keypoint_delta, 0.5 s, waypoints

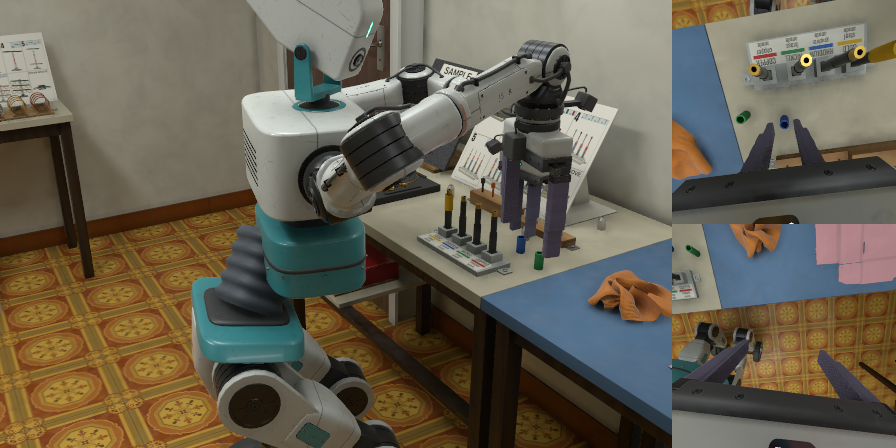R 288 475 1092, 0 100 0, 25 0 -97, 128. L 390 659 1533, 0 100 0, -48 0 88, 36. Base. Camera 718, -1 39 92, 100 2 0

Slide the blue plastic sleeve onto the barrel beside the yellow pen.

R500500500 L500531502504500493497500505 B500500500
